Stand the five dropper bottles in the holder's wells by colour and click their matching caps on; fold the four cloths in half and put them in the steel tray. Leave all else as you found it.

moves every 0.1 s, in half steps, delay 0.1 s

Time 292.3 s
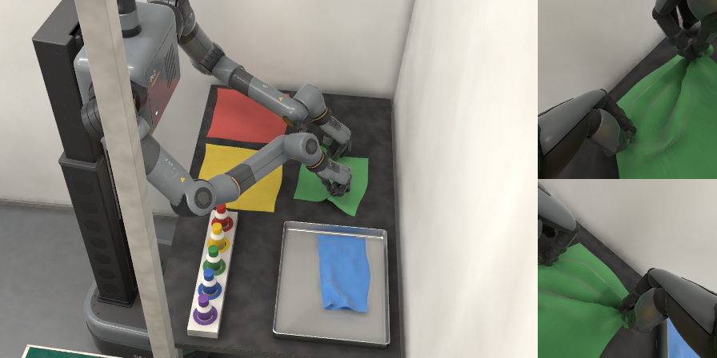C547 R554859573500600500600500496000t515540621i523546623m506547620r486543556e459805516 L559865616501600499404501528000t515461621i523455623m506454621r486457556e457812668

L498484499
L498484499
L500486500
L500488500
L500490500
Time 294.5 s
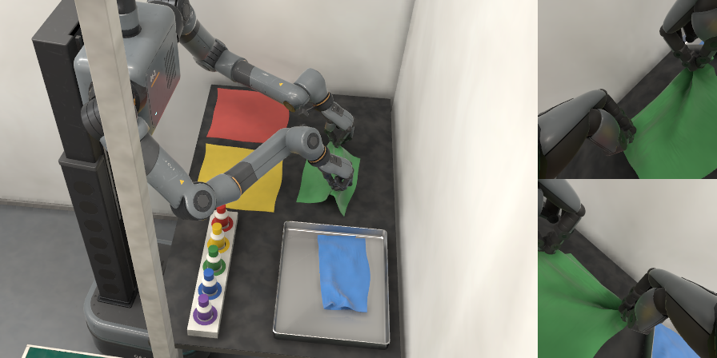C547 R555848570500600500600500501000t515540621i523546623m506547620r486543556e460803512 L560848614500600500404500527000t515461621i523455623m506454621r486457556e461810669

R502470484499496502500 L503468487
R504470483 L504468485
R504470483500498500500 L504470485500498500500
R505470484 L504470485
R505470484500498500500 L502470484
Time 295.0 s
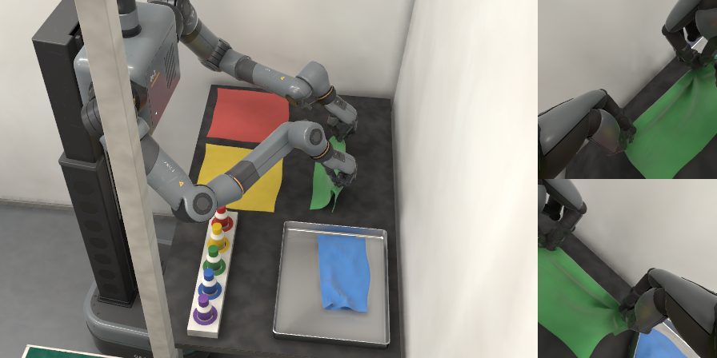C547 R556840565500600500600500503000t515540621i523546623m506547620r486543556e461801508 L561840611500600500403500526000t515461621i523455623m506454621r486457556e465809667

R504470483 L505470484
R505472481500498500500e505488481 L504472485
R505474484 L503474487
R504476485500498500500 L504478488
R502480488 L503480490500498500500
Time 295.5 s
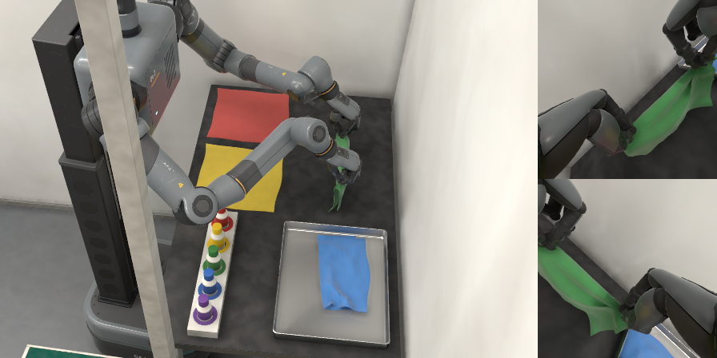C547 R557833561500600500600500505000t515540621i523546623m506547620r486543556e462799505 L562833607500600500403500526000t515461621i523455623m506454621r486457556e468808665

R502482491500498500500 L502484491
R502486491 L501486493
R501490493 L501490496
R501492496 L501492496
hold
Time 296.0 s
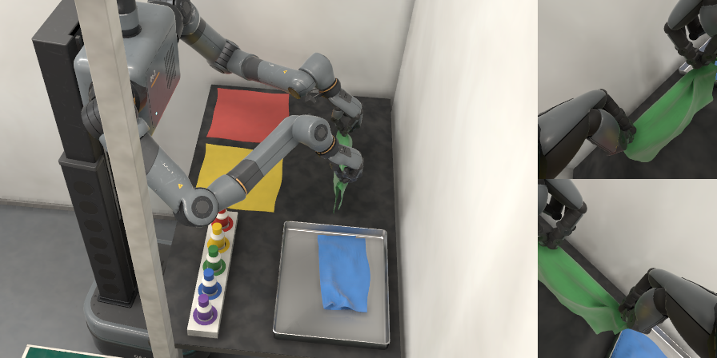C547 R558829559500600500600500506000t515540621i523546623m506547620r486543556e462798503 L562828605500600500403500525000t515461621i523455623m506454621r486457556e471808664

L500498500
hold
hold
hold
hold
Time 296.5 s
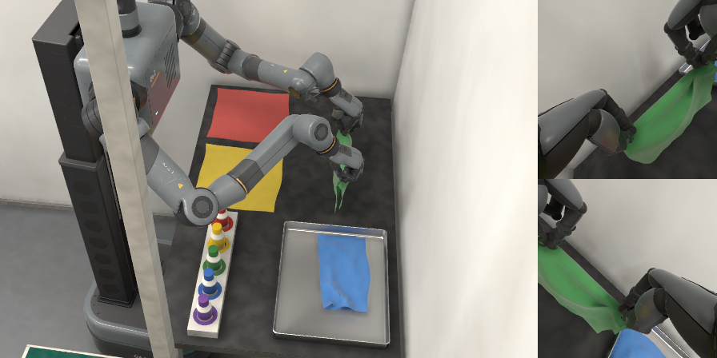C547 R558828558500600500600500506000t515540621i523546623m506547620r486543556e462798503 L562828604500600500403500525000t515461621i523455623m506454621r486457556e471808664

hold
hold
hold
hold
hold
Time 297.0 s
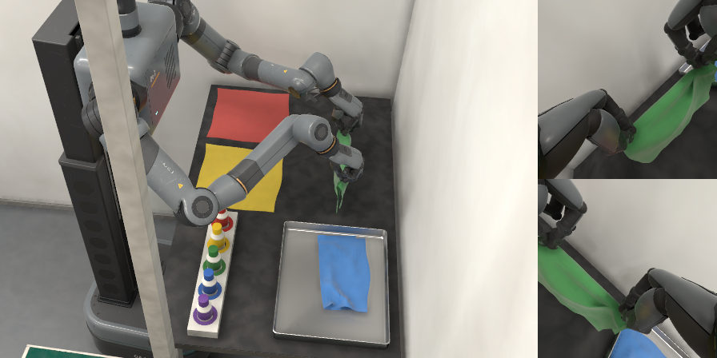C547 R558828558500600500600500506000t515540621i523546623m506547620r486543556e462798503 L562828604500600500403500525000t515461621i523455623m506454621r486457556e471808664

hold
hold
hold
hold
hold
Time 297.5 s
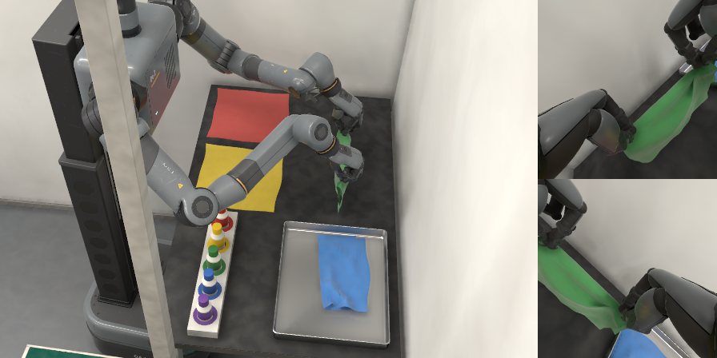C547 R558828559500600500600500506000t515540621i523546623m506547620r486543556e462798503 L562828605500600500403500525000t515461621i523455623m506454621r486457556e471808664

hold
hold
hold
hold
hold
